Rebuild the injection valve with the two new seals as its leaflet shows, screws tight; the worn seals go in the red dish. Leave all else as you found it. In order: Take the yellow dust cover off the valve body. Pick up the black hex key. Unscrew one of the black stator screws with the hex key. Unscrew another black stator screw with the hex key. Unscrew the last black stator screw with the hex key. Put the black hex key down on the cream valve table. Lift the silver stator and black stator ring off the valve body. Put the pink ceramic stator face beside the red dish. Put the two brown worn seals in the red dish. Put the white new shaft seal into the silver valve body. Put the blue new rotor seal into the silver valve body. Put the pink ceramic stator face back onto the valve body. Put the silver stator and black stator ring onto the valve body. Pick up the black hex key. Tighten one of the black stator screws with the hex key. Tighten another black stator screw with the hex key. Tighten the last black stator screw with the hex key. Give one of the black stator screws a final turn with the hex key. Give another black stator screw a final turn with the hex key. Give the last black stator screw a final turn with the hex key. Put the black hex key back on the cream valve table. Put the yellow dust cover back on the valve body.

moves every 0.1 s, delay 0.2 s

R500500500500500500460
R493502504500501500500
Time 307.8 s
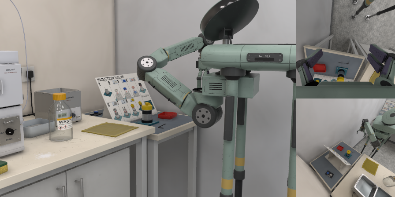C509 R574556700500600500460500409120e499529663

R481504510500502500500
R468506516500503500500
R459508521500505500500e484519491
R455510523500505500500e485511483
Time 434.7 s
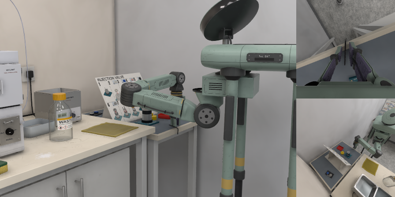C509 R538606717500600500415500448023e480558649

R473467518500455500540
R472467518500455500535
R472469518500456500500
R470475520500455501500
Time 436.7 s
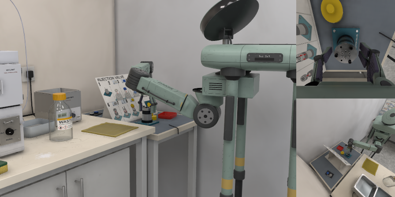C509 R498595744500600500581500441077e487541655

hold
hold
hold
hold
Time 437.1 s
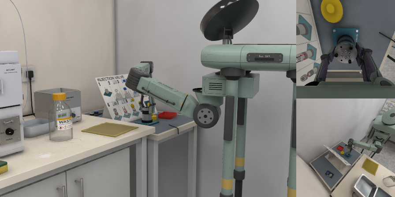C509 R498595744500600500581500441055e487541655

hold
R500496500
R500493500
R500493500
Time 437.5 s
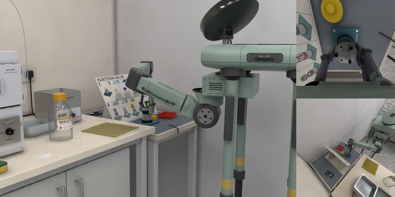C509 R498595744500600500581500441055e487541655

R500496500
hold
hold
hold
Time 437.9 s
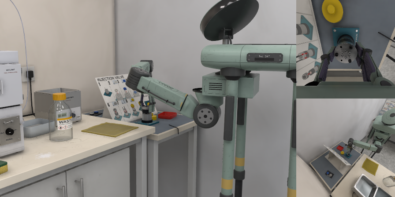C509 R498593744500600500581500441055e488541655

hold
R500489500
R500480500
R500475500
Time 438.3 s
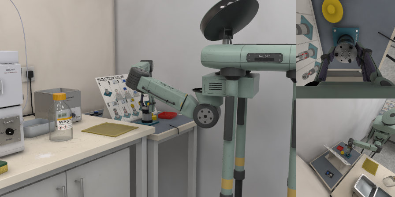C509 R498593744500600500581500441055e488541655

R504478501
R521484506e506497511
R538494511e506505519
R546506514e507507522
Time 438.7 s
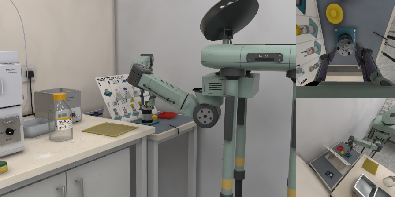C509 R499583745500600500581500441056e490537655

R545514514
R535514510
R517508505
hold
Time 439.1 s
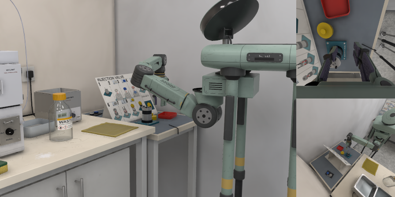C509 R518586750500600500581500441046e493539664

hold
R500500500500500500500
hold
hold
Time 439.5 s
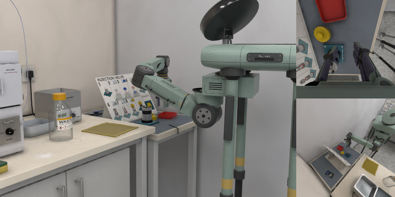C509 R520587751500600500581500441046e494539666

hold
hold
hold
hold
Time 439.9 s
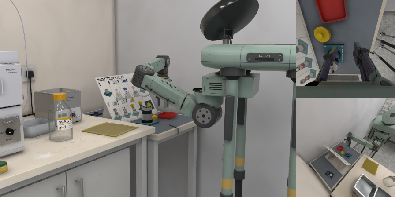C509 R521587751500600500581500441046e494539666

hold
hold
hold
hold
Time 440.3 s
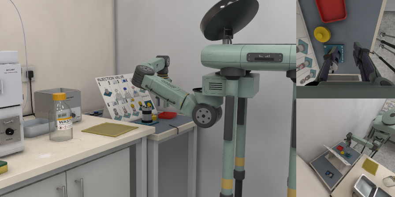C509 R521587751500600500581500441046e494539666

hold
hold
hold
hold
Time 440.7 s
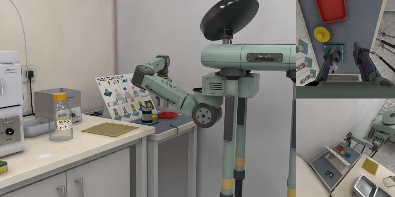C509 R521587751500600500581500441046e494539666

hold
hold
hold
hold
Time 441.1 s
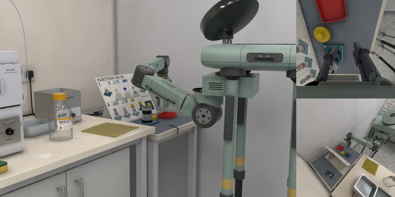C509 R521587751500600500581500441046e494539666

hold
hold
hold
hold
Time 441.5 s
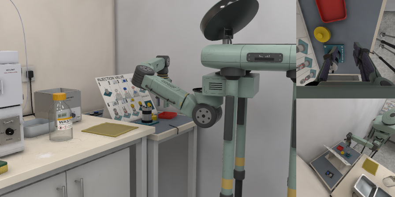C509 R521587751500600500581500441046e494539666

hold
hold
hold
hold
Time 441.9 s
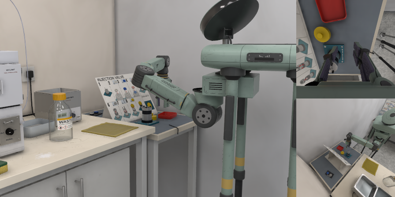C509 R521587751500600500581500441046e494539666

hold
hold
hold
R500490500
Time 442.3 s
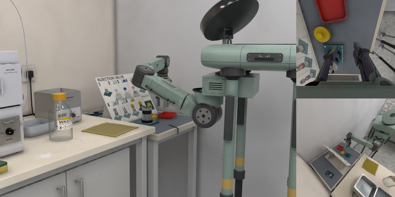C509 R521587751500600500581500441046e494539666

R498481499500500500532
R486481496
R473488492
R465494490
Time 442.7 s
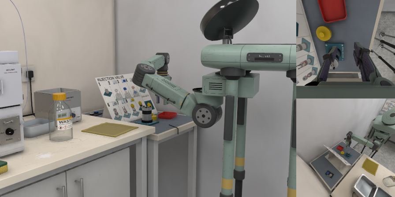C509 R518581750500600500581500441054e494537665

R464499489
R465505489
R467510490
R479520494
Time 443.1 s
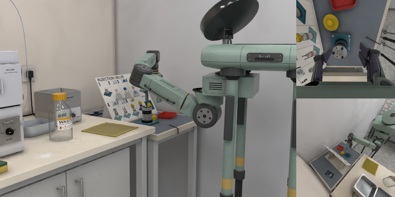C509 R503581746500600500581500441078e490538658

R494528499
R500528500
R501522500
R500514500
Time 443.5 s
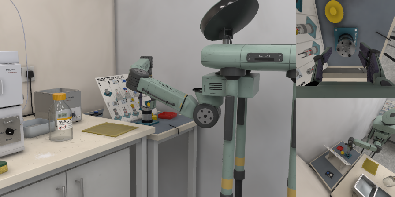C509 R498590745500600500581500441078e488542656

R501508500
hold
R500501500
R500500500500501500468
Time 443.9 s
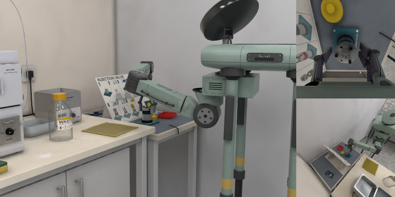C509 R498595744500600500581500441078e486545655

hold
R500500500
hold
hold
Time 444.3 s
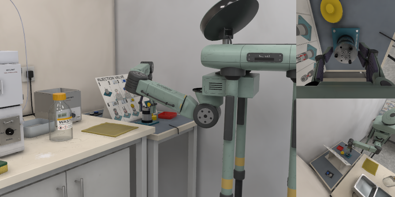C509 R498595744500600500580500440070e486545655

hold
hold
hold
R500499500
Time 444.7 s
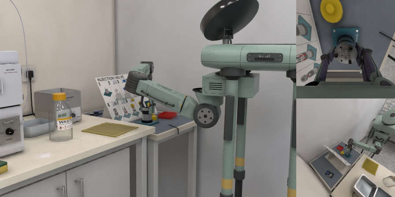C509 R498595744500600500580500440055e486545655

R500496500
R500492500
R500492500
hold
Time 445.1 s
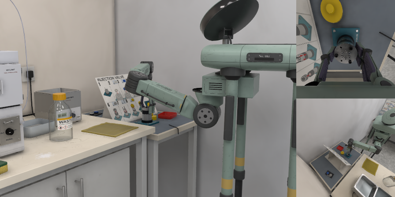C509 R498595744500600500580500440055e486545655

hold
hold
hold
R500492500
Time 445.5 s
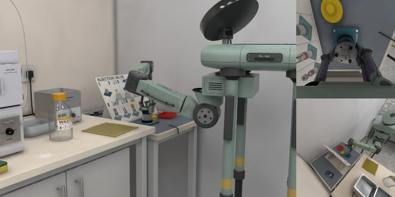C509 R498594744500600499580499440055e486545656

R500490500
R500495500
hold
R500499500
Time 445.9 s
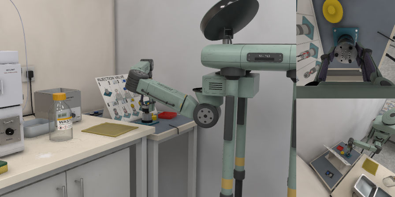C509 R498592744500600500580500441055e487543656

hold
hold
hold
R500491500
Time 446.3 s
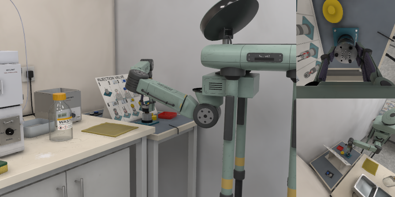C509 R498592744500600500580500440055e487543656

R500483500
R500479500
R503480501
R520486506
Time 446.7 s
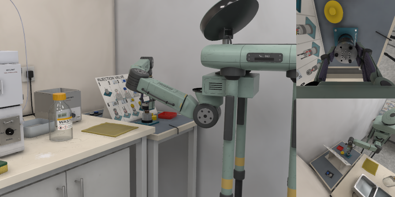C509 R498587744500600500580500441055e487542656

R538494511
R548503514
R547511514
R544519513
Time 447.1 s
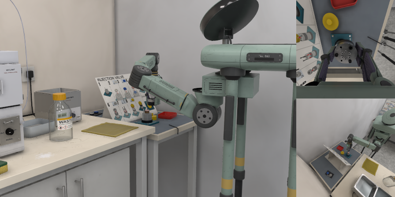C509 R509583748500600500580500440055e491539659

R541525512
R540528512
R540528512
R538529511
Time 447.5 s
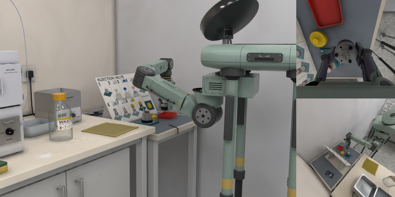C509 R528593753500600500580500440055e495541668

R534530510
R520524506
R507516502
R500509500
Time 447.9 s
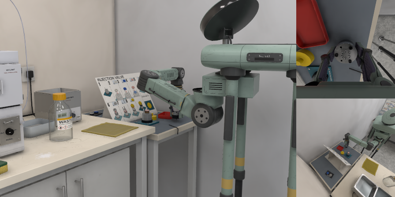C509 R543606758500600500580500440055e500546678

R499504500
R499501500
R500501499500500500519
hold
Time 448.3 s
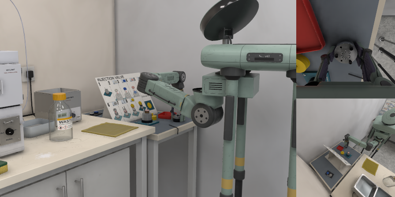C509 R544610758500600500580500440055e500549679

hold
hold
hold
hold
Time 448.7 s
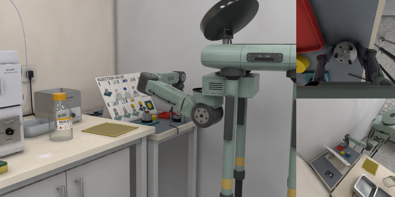C509 R544610758500600500580500440073e499549679

hold
hold
hold
R500487500
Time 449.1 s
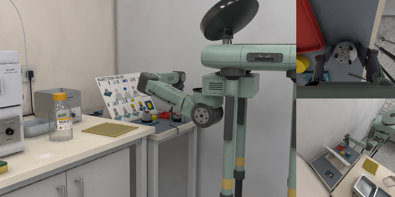C509 R544610757500600500580500440074e499549679

R500474500
R500468500
R497469499
R484471496
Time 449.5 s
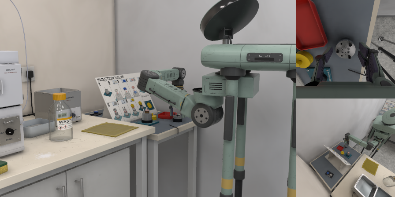C509 R544603757500600500580500440074e500546678

R468474491500500500466
R459478487
R455481487
R455485487
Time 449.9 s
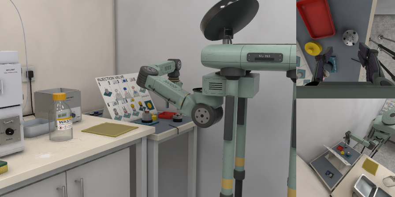C509 R532590754500600500580500440069e497540671

R455490486
R453494485
R453496486
R460500489
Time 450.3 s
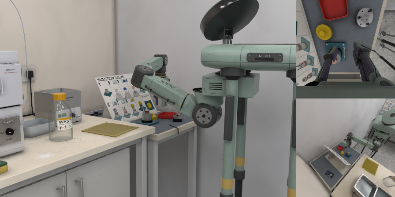C509 R515585749500600500580500440040e493539664

R470502491500499501500
R482504494
R492505497
hold
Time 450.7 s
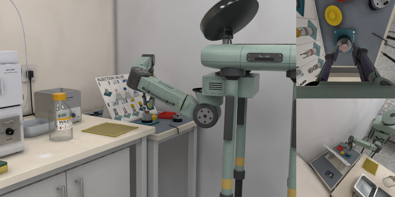C509 R499585745500600500581500441040e489541657

hold
R500500501
hold
hold
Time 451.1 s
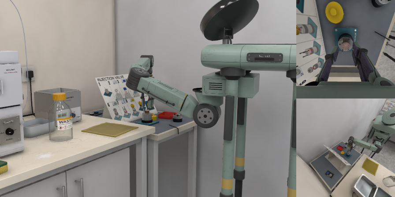C509 R498586744500600500581500441040e488541656

hold
hold
hold
R500508499
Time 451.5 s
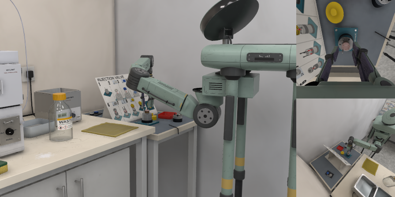C509 R498586745500600500581501441040e488541656

R500516499
R500515500
R500507500
R500503500
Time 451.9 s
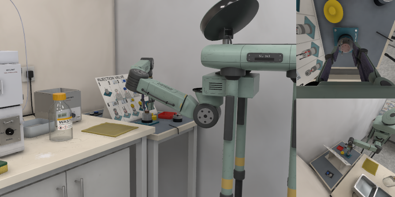C509 R498591744500600500581500441040e487543656

hold
hold
R500500500500500500482
hold
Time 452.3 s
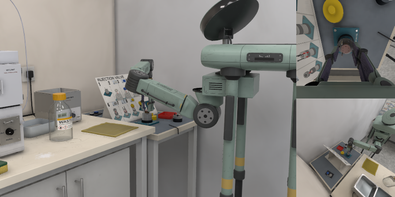C509 R498592744500600500581501441040e487544656

hold
hold
hold
hold
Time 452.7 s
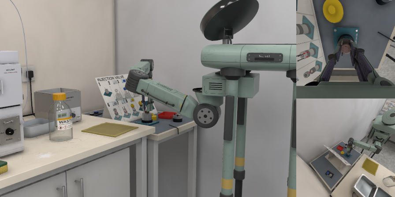C509 R498592744499600500581501441027e487544655

R500500500500500500493
R500500500500500500504
hold
hold
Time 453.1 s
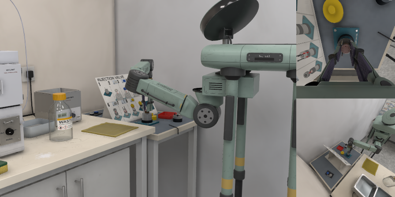C509 R498592744499600500581501441026e487544655

hold
hold
hold
hold
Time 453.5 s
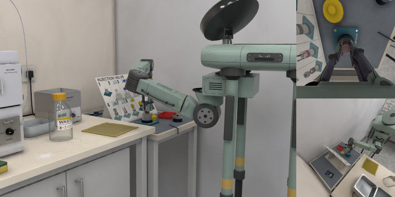C509 R498592744499600500581501441026e487544655

R500485500
R503473502
R518479513
R534494524
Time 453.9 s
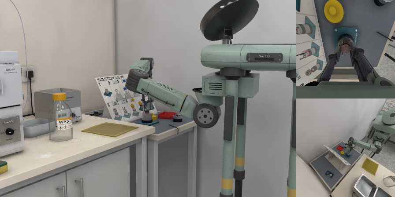C509 R498588745500600500581500441026e487543656

R539509529
R536519527500500500500
R532530523
R527538519
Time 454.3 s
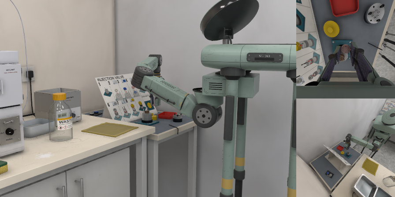C509 R511587754499600500581500441026e493540665

R515538511
R505534504
R500528500
R499522499
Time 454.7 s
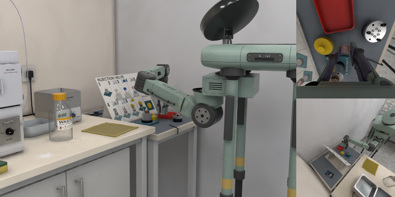C509 R521602761499600500581500441026e496547674

R499513500
R500507500
R500503500
R500501500500500500511
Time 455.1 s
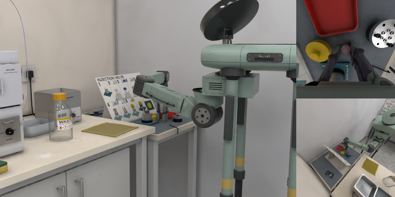C509 R521611761500600500581500441026e494552674

hold
hold
hold
hold
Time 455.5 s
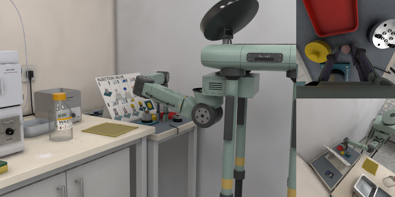C509 R521611761500600500581500441037e494552674

hold
hold
R500488500
R500475500
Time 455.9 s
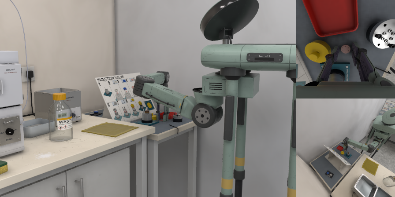C509 R521611761500600500581500441037e494552674

R500469500
R498470499500500500503
R491464493
R481459486
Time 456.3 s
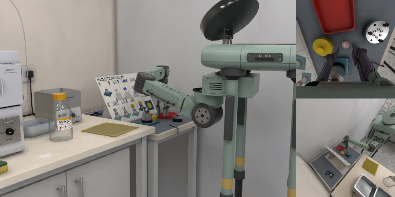C509 R520599760500600500581500441038e496547674

R471467479
R465482474
R460494471
R460499471
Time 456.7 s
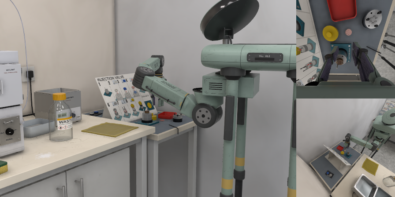C509 R509586752500600500581500441040e493541665

R475505481
R491509494
hold
R501503501
